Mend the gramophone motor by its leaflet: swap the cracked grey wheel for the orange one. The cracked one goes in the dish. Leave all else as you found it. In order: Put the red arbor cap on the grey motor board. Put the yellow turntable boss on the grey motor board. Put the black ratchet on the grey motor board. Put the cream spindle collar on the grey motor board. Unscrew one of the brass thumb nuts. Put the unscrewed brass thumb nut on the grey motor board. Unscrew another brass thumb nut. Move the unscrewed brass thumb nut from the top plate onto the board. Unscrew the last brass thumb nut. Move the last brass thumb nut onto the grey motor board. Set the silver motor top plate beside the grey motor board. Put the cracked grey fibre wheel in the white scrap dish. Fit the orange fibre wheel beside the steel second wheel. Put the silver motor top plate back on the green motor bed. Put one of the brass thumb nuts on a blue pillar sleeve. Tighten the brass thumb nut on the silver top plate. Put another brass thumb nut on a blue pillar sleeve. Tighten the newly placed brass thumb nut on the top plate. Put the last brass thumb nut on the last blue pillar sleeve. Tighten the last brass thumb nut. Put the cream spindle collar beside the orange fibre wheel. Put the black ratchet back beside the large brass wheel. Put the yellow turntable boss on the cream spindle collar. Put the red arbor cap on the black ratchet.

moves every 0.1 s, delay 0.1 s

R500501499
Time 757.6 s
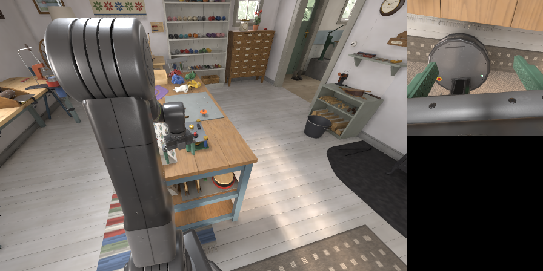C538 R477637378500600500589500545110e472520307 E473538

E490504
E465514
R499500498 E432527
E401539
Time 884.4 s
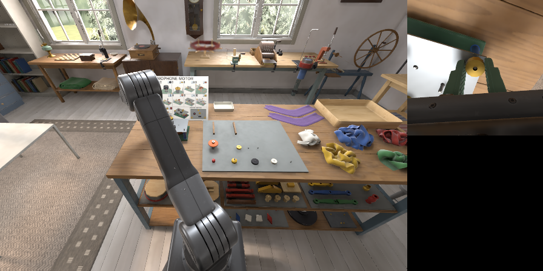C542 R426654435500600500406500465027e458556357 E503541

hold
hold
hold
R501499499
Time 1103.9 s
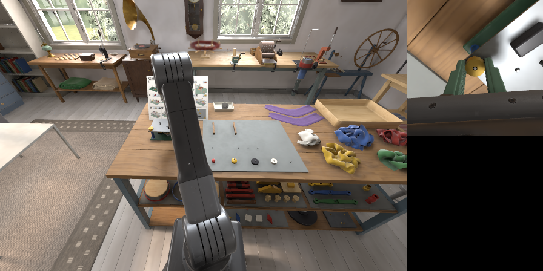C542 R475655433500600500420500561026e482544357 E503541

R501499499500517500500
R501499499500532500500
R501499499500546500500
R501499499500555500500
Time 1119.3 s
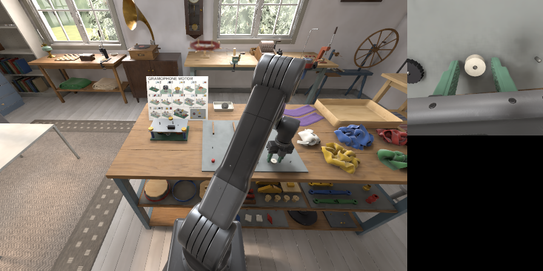C542 R596672386500600500600500497045e548544347 E503541

R499499499
R499499499500500500460
R499499499500500500460
R499499499500500500460
hold
R499499499500500500463
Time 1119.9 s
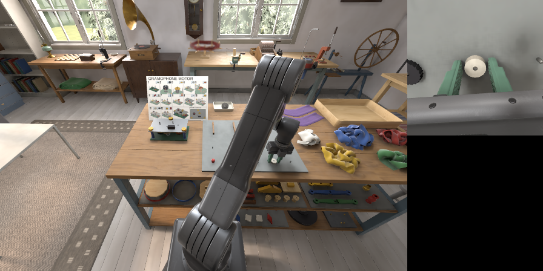C542 R596672386500600500600500497029e548544347 E503541

hold
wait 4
R499492499
R499484499
R497475500
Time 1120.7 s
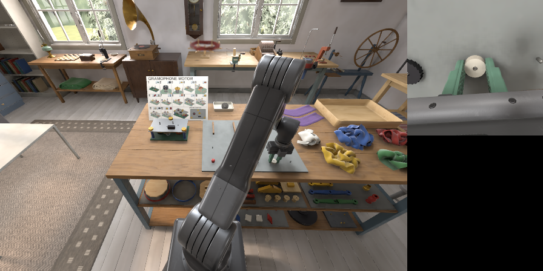C542 R595670386500600500600500497029e547542345 E503541

R493470502
R483464507
R471461512
R461466516
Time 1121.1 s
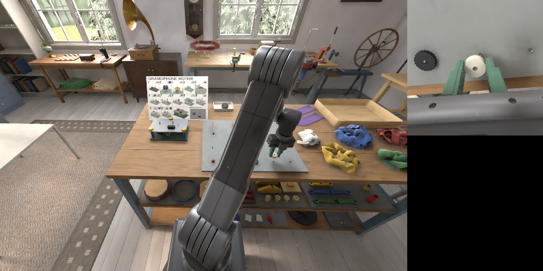C542 R591657388500600500600500497029e539535340 E503541

R455473519
R452479521
R450482521
R450486521
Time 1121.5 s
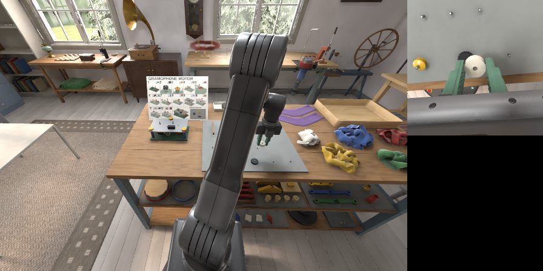C542 R572646397500600500600500497029e527530338 E503541

R450488522
R449489522
R449491522
R449493522
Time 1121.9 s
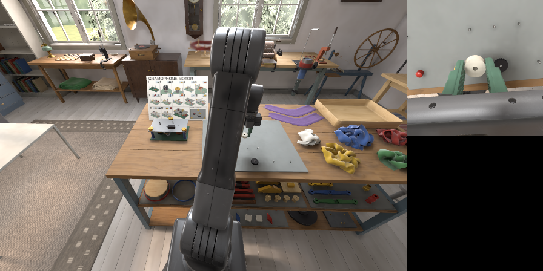C542 R550641406500600500600500497029e516528339 E503541

R449494522
R449494522
R449495522
R449496522
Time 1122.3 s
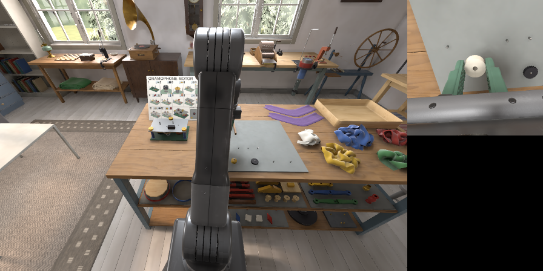C542 R529638416500600500600500497029e507530342 E503541

R449497522
R449497522
R449497522
R449498522
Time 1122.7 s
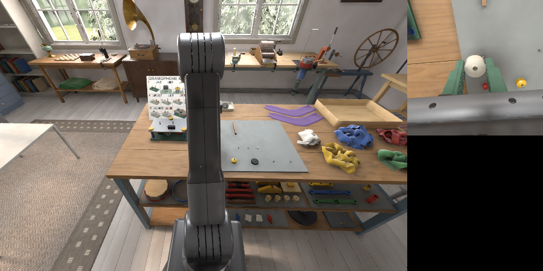C542 R507637426500600500600500497029e498533347 E503541

R449499522
R449499522
R449499522
R449499522
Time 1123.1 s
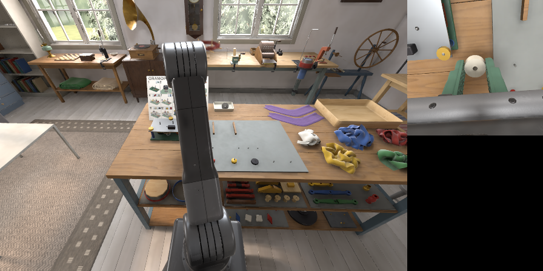C542 R485637436500600500600500497029e488540353 E503541

R450499522
R452499521
R456500520
R467500515
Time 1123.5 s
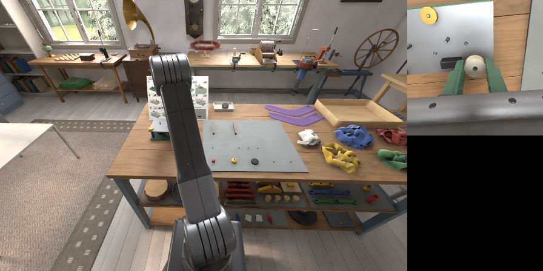C542 R464637446500600500600500497029e477549360 E503541

R479499509
R491498503
hold
hold
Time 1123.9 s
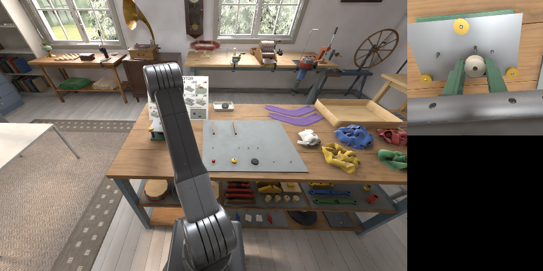C542 R456637449500600500600500497029e474553362 E503541

hold
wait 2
R503500499
hold
R502499499
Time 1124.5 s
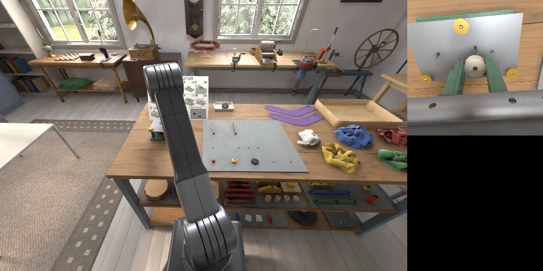C542 R456637449500600500600500497029e474553362 E503541

hold
hold
R501506499
R501515499
R501525499
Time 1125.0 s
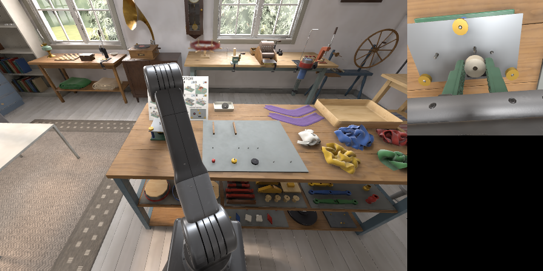C542 R456640450500600500600500497029e474554363 E503541

R500528499
R500523499
R501514499
R501510499
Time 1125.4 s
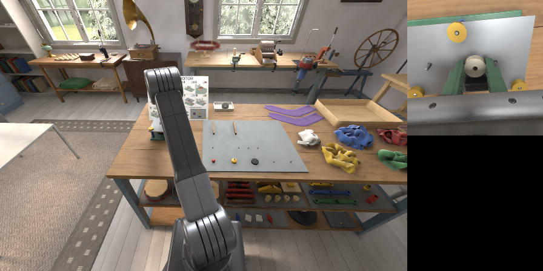C542 R456650449500600500600500497029e473557365 E503541

R501511498
R501512499
R501510499
R501506499
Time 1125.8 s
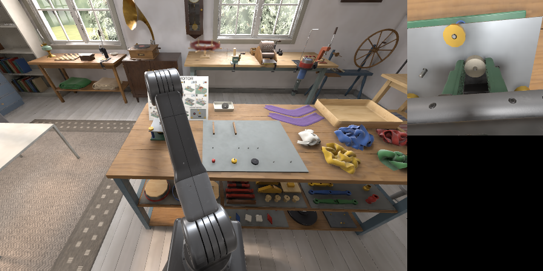C542 R456655449500600500600500497029e473558366 E503541

hold
hold
R501500499500500500515
hold
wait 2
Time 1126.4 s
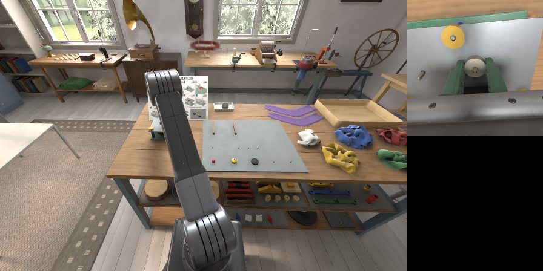C542 R456656449500600500600500497029e473559367 E503541

hold
hold
R500494499
R500488499
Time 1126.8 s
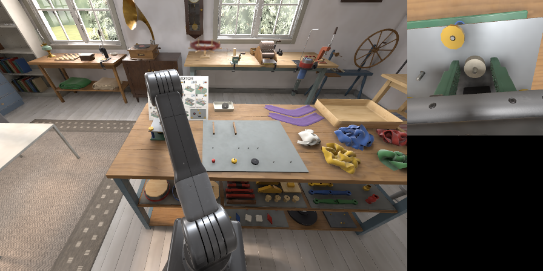C542 R456656449500600500600500497044e473559366 E503541

R505478497
R513468493
R524465487
R535472480
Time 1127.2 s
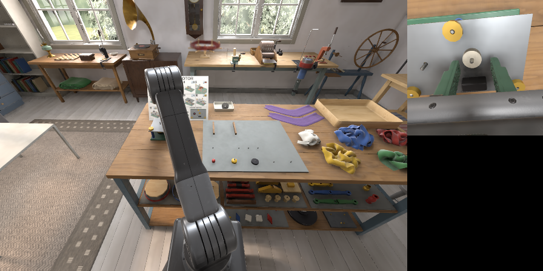C542 R460646448500600500600500497044e477551361 E503541

R543482476500500500510
R547488474
R548493473
R548497473
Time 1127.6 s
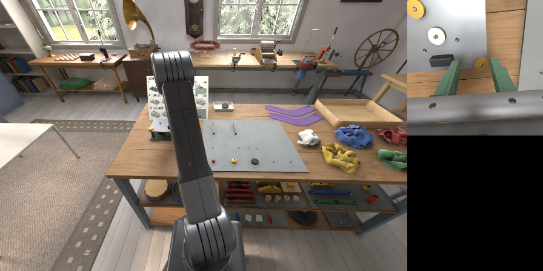C542 R478639438500600500600500497044e487539353 E503541

R548498473
R548499473
R547499473
R547499473
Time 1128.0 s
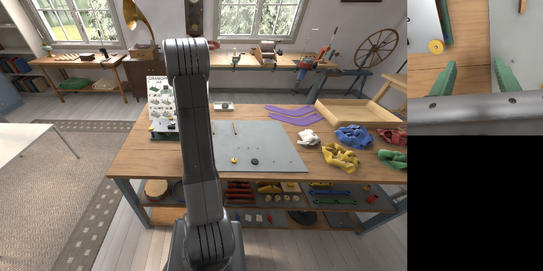C542 R498638426499600500600501497054e496532345 E503541

R548499474
R548499474
R547499473
R547499473
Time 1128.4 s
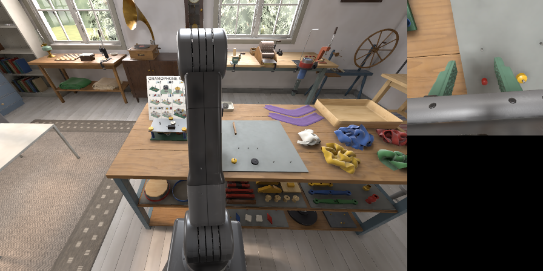C542 R518638416499600500600501497054e505528339 E503541

R547500473
R547500473
R547500473
R547500474
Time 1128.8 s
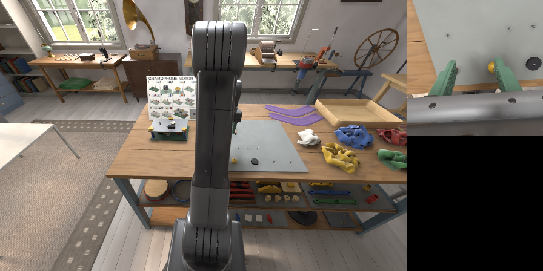C542 R538638404499600500600501497054e513525333 E503541

R547504474
R546508474
R543516475
R540524477
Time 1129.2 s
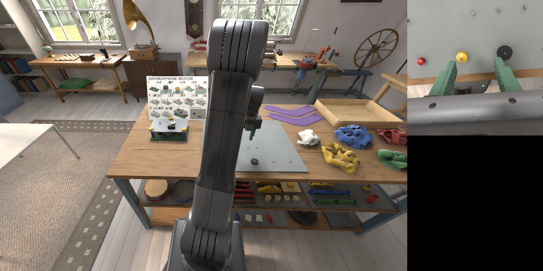C542 R558641394499600500600501497054e522525332 E503541

R532533481
R522539486
R513536492
R505526496
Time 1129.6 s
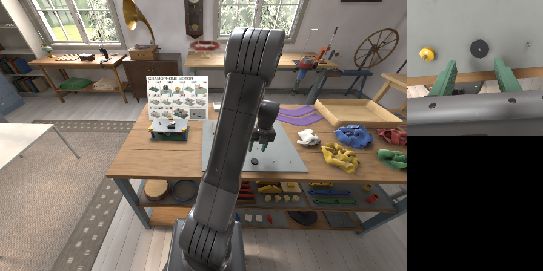C542 R570656386499600500600501497054e530531338 E503541

R501515498
hold
hold
hold
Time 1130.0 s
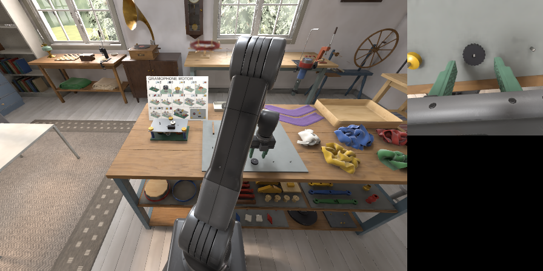C542 R571662386500600500600500497054e532533341 E503541

hold
hold
R498499500
R497499500
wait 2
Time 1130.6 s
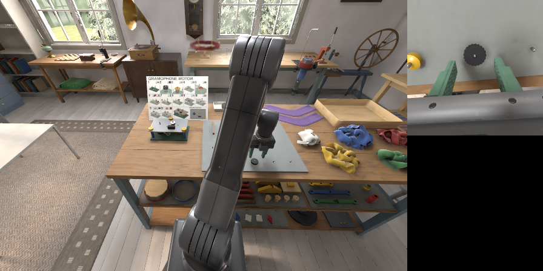C542 R571662386500600500600500497054e531533341 E503541

hold
R499504499
R499510499
R499517499
R500521499
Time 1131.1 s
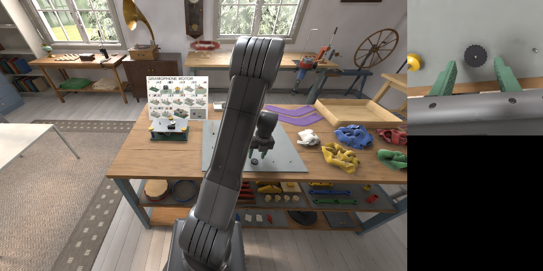C542 R571665386500600500600500497054e532535343 E503541

R500518499
R499512499
R499505498
hold
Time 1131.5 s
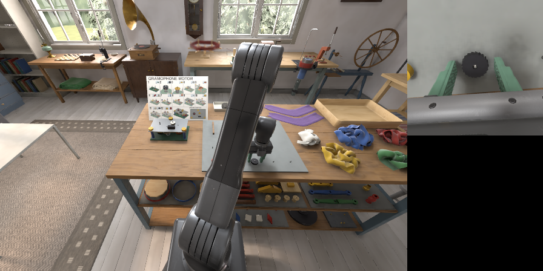C542 R571672386500600500600500497054e534538347 E503541

hold
R499499500500500500460
R499499500500500500460
R499499499500500500460
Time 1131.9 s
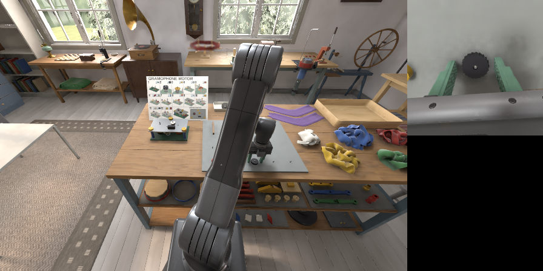C542 R571672386500600500600500497039e534538347 E503541

R500499499500500500461
hold
R499499499
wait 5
R499493499
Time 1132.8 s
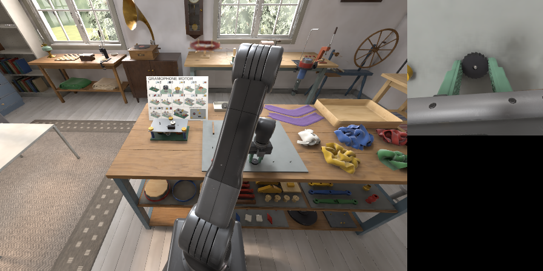C542 R571672386500600500600500497037e534538347 E503541

R499485499
R498476500
R495469501
R486462505
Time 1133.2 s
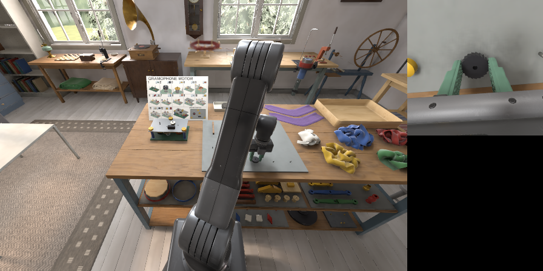C542 R570665386500600500600500497037e531533341 E503541

R475459510
R465463515
R459469518
R455475520
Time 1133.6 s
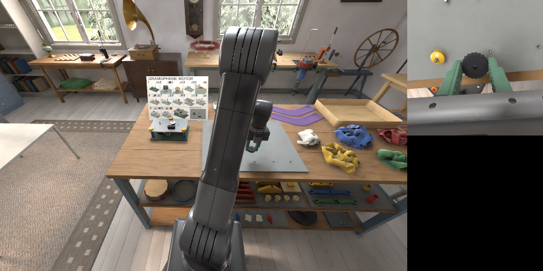C542 R559649392500600500600500497037e521527334 E503541

R453480521
R452484521
R451486521
R450488522
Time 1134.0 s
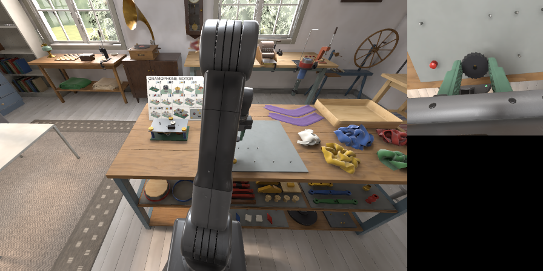C542 R539641401500600500600500497037e511525333 E503541

R450490522
R450492522
R450492522
R450493522
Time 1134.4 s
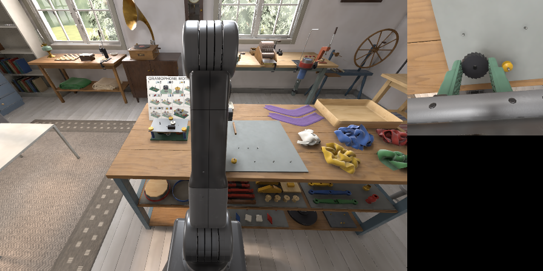C542 R518637411500600499600500497037e503526336 E503541

R450494522
R451496522
R451496522
R450497522
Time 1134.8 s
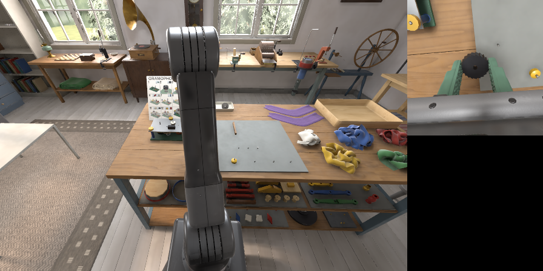C542 R497635420500600499600500497037e494530341 E503541

R450497522
R450498522
R451498522
R451498522
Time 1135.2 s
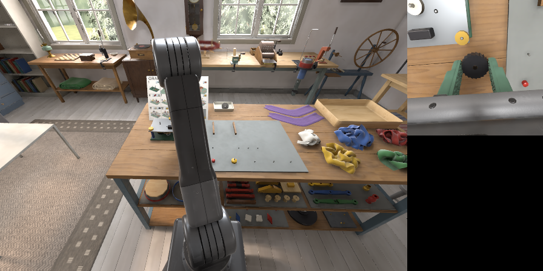C542 R475634430500600499600500497037e484537348 E503541

R451499522
R450499522
R451499521
R453499521
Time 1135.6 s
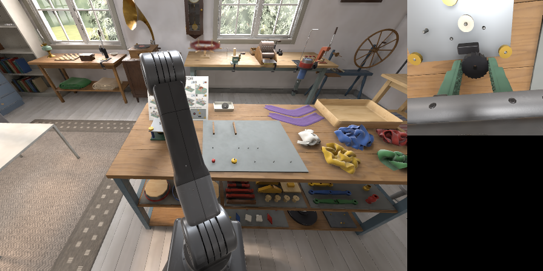C542 R454634440500600499600500497037e473547356 E503541

R457499519
R468499514
R480499508
R492499503
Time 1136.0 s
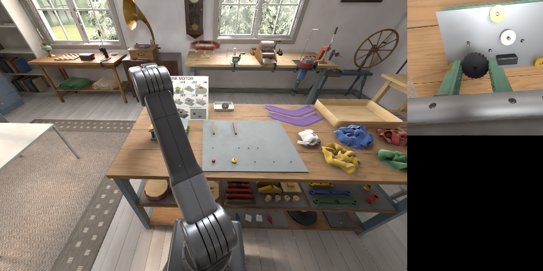C542 R437634447500600499600500497037e465557361 E503541

hold
R501498500
hold
R501499499
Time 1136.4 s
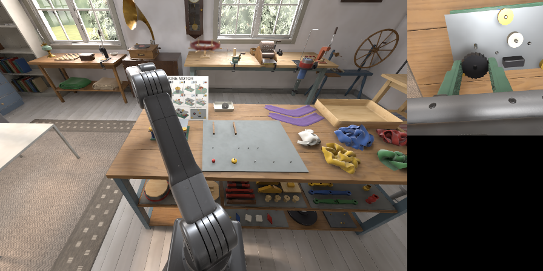C542 R436634448500600500600500497037e464558362 E503541

R501500498
R501504499
R501511499
R502523499
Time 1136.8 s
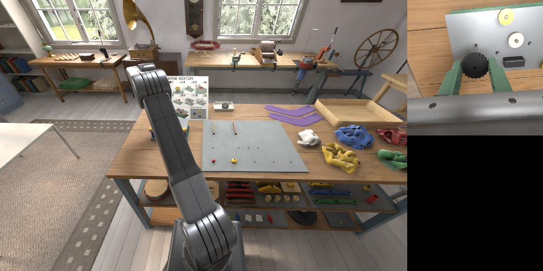C542 R436636448500600500600500497037e464558362 E503541

R502530499
R501529499
R501523499
R501516499
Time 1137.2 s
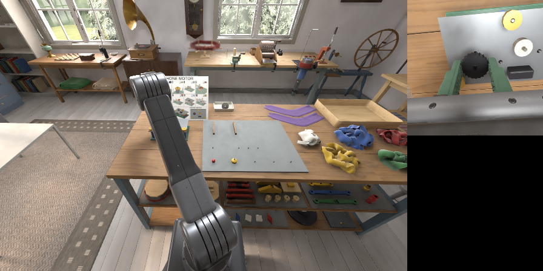C542 R436648448500600500600500497037e463562364 E503541

R501509499
R501507499
R501509499
R500511499
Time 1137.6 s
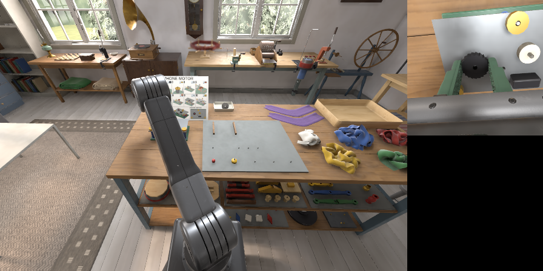C542 R436653448500600500600500497037e463563365 E503541

R500508499
R500504499
hold
hold
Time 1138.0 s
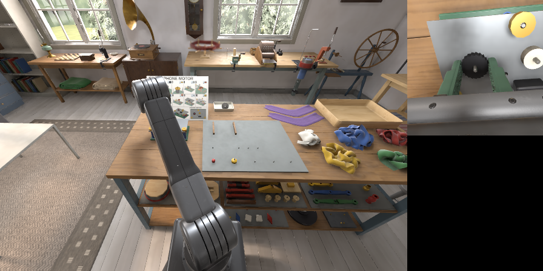C542 R436656448500600500600500497037e462564366 E503541

R500500499500500500515
hold
hold
hold
hold
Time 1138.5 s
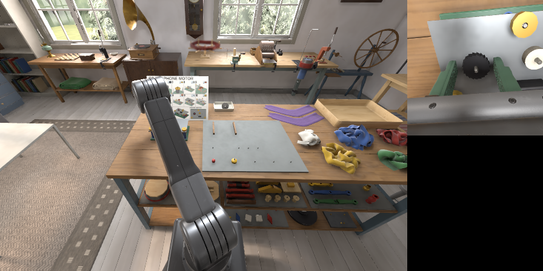C542 R436656448500600500600500497052e462564366 E503541

hold
R502495499
R501488499
R505477497
R512467493
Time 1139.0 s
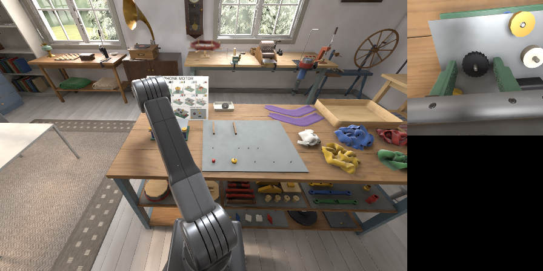C542 R436653448500600500600500497052e463562364 E503541

R524467486
R537477478
R545488474500500500493
R547495473
